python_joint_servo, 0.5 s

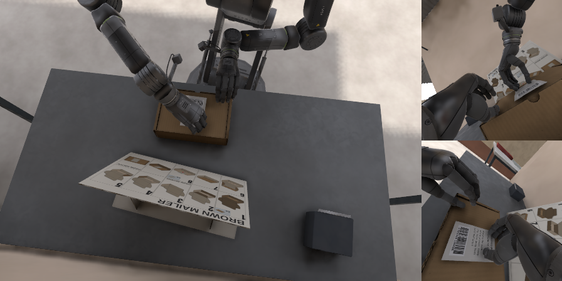R joints 66 26 -77 84 87 -55 -33, 477 -2 870, 0 1 -100, 14 99 1, 32, tips 15 23 124, 21 70 125, 4 70 125, -13 71 121, -28 72 109. L joints -2 15 -59 110 -88 -73 85, 378 60 881, 83 18 -53, -52 -11 -85, 22, tips 15 -28 124, 21 -65 125, 4 -65 126, -12 -65 122, -28 -68 109. Torso joints 326. Base. Camera 765 153 1655, -29 -9 -95, -33 94 1
right.servo_j([1.146, 0.449, -1.351, 1.458, 1.511, -0.966, -0.575])
right.gripper.move(0.032)
right.move_thumb(0.015, 0.023, 0.124)
right.move_index(0.021, 0.070, 0.125)
right.move_middle(0.004, 0.070, 0.125)
right.move_ring(-0.013, 0.071, 0.121)
right.move_little(-0.028, 0.072, 0.109)
left.servo_j([-0.027, 0.261, -1.036, 1.923, -1.537, -1.272, 1.490])
left.gripper.move(0.022)
left.move_thumb(0.015, -0.028, 0.124)
left.move_index(0.021, -0.065, 0.125)
left.move_middle(0.004, -0.065, 0.126)
left.move_ring(-0.012, -0.065, 0.122)
left.move_little(-0.028, -0.068, 0.109)
torso.move(0.326)
base.move(0.000, 0.000, 0.000)

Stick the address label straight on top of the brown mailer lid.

right.servo_j([1.142, 0.444, -1.352, 1.444, 1.515, -0.967, -0.585])
right.gripper.move(0.037)
right.move_thumb(0.016, 0.021, 0.124)
right.move_index(0.021, 0.073, 0.125)
right.move_middle(0.005, 0.076, 0.126)
right.move_ring(-0.013, 0.073, 0.121)
right.move_little(-0.028, 0.074, 0.109)
left.servo_j([-0.028, 0.260, -1.036, 1.901, -1.545, -1.273, 1.510])
left.gripper.move(0.024)
left.move_thumb(0.016, -0.026, 0.125)
